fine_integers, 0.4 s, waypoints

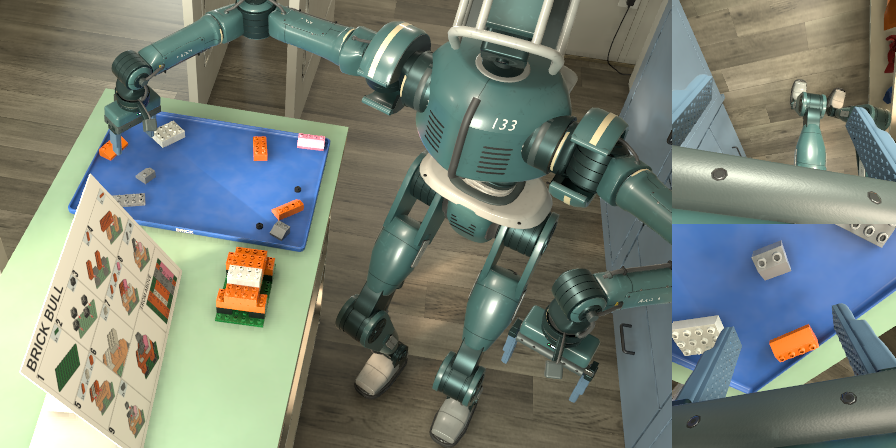R 357 -656 109, -4 -15 -99, 99 -16 -1, 76. L 441 329 220, 0 0 -100, 0 -100 0, 110. Base. Camera 1268 391 1335, -59 -34 -74, -56 82 8
35678,-65581,10919,23207,19667,-1923,7551,44071,32907,22033,31406,24,4,11000,0,0,0

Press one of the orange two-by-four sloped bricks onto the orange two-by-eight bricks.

33622,-73979,7520,20292,21804,-2476,7551,44081,32904,22021,31410,24,-2,11000,-1,0,1
